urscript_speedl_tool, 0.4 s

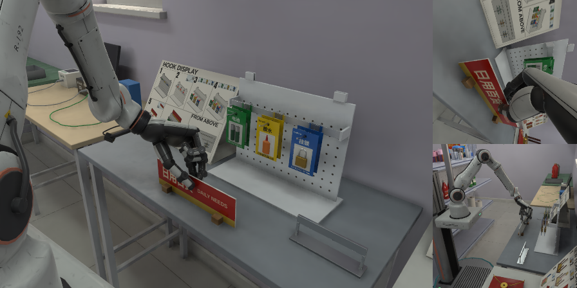R -55 471 758, 45 76 -46, 69 2 72, 0, tips 21 55 176, 34 75 178, 9 75 177, -14 57 88, -30 56 79. Base. Camera 542, 1 43 90, 100 -1 0

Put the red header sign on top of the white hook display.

speedl(in_tool([-0.060, 0.003, -0.069, 0.00, 0.00, 0.00]), a=5)
rq_move(255)
set_thumb([0.000, 0.000, 0.000])
set_index([0.000, 0.000, 0.000])
set_middle([0.000, 0.000, 0.000])
set_ring([-0.002, 0.002, -0.010])
set_little([-0.002, 0.002, -0.006])
set_base([0.000, 0.000, 0.000])
